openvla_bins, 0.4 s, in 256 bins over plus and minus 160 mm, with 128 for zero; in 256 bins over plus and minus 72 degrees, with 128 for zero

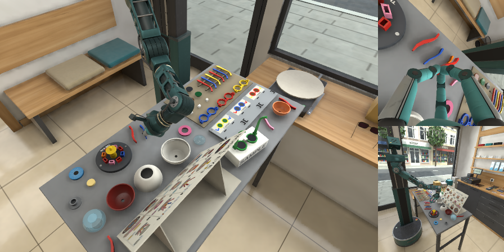R -159 0 909, -40 8 91, 60 -73 33, 0, tips 0 -9 153, 4 2 151, -9 5 153. Base. Camera 759, 1 -66 -75

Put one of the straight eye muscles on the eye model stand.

72 129 83 87 150 159 0 127 131 126 126 127 127 131 125 126 128 128 128
